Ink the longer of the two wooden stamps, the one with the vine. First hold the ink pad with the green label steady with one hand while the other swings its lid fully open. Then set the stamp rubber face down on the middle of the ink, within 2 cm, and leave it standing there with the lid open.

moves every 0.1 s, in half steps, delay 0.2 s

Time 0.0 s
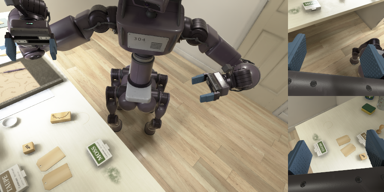C547 R425575348527537411405494469094e370623427 L565609366407536489488500599094e659625433

hold
R503504497501500502500 L494502496499504503500
R506510493502502504500 L486504486499510507500
R514524488505502507500 L471510471496520510500
R523538482508502510500 L455516453491528515500
R530556477512500513500 L439524440489534515500
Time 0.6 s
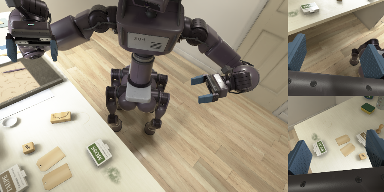C547 R427578346525540412405491470094e369622427 L561611362405531497497502600094e656629428

R535568475513500512500 L427528432487536516500
R540578475513498512500 L420530431486536514500
R539582480513496510497 L418532430485534510500
R538584482514494507500 L418534432485532506500
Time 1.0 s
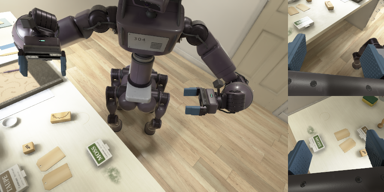C547 R433590342521548415406487469094e369621424 L548616350404522517519510598094e641639406

R537584485513494506496 L417534432484528504497
R537586485512492504500 L415536433484526502500
R535586486512492502500 L415538435485524500496
R533586486512490502500 L414538436485522495500
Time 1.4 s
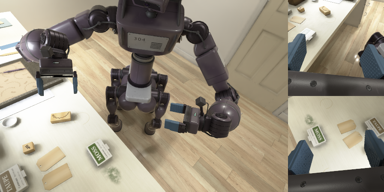C547 R442610338523558422409486462090e372625422 L529624335409521537541523588094e621642386

R534586488511490500500 L412540438484520493500
R534588488510488498500 L411542441483518490500
R533588486512488497497 L412546443484516487500
R533586485512486497500 L411548445486514482500
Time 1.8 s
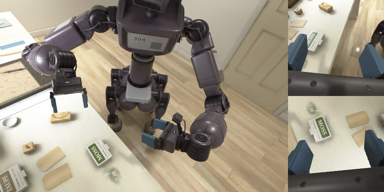C547 R449628335529563428412489455090e376633422 L510633322417530547555530578090e601638370

R533584485512484497500 L410550448487512477497
R534584484509482496500 L410554452487510473500
R535582479510482494500 L410560459487508468500
R531574476510482494500 L416566469489506463500
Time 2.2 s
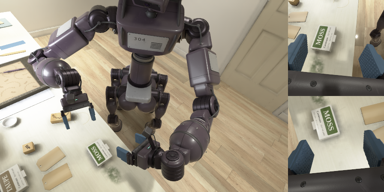C547 R456645332538568437417495444087e381639421 L492643312428547551567527569088e579628359

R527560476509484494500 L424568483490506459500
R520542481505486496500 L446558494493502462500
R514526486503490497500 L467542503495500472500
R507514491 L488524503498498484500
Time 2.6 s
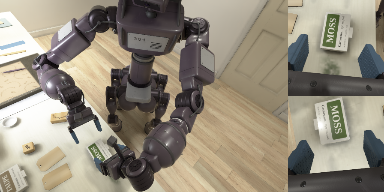C547 R461656328546570445423500436087e385643418 L479655309444565551575513565087e555617356

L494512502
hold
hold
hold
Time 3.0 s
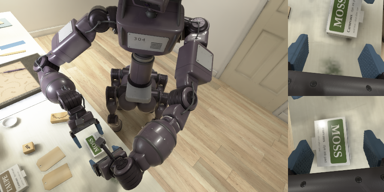C547 R462658326548570446425501434087e386643417 L477658310448569550575509566087e551616356

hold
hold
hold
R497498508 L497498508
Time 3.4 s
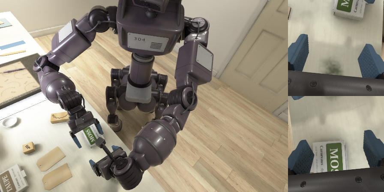C547 R462658326548570446425501434087e386643417 L477658310448569550575509566087e551616356

R493498520 L490498519500502500500
R486496540500504500500 L483498537500504500500
R478496557500506500500 L476496553500506500500
R474496564500506500500 L471496561500506500500
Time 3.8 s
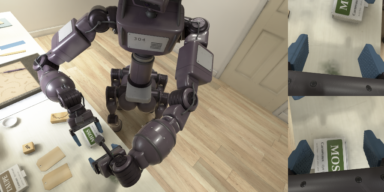C547 R460657332547570446423501436087e384643421 L474658315449569551576509564087e553618357

R475494562500506500500 L470494560500506500500
R483496548 L478498546500506500500
R489498531500504500500 L486498529
R494500513500502500500 L494498513
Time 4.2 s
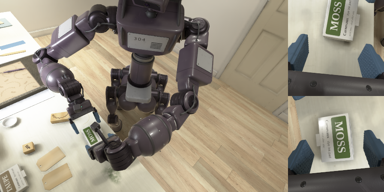C547 R455656343545569444421501438087e379641433 L469657326451570553579509561087e556624359

L498500505
R500500500
hold
R500502500
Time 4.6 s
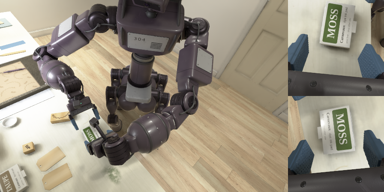C547 R455656344545569444421501439087e378641435 L469657327451569553579509561087e557625359

R500506500497500499500 L497506503501502502500
R502512499496500495497 L493514509502502506497
R503522501491502493500 L486526519506502510500
R504528500488502492500 L482532525507502512500e494522513
